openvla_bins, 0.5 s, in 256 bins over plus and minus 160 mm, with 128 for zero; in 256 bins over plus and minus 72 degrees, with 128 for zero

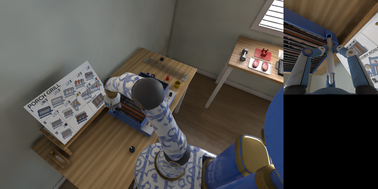R -177 64 965, -12 45 89, -83 -53 15, 11, tips 0 -15 146, 10 6 146, -13 6 146. Base. Camera 1020, 3 -63 -77

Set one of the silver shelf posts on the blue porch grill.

124 139 144 123 133 125 0 128 128 128 129 127 128 128 128 128 128 128 128
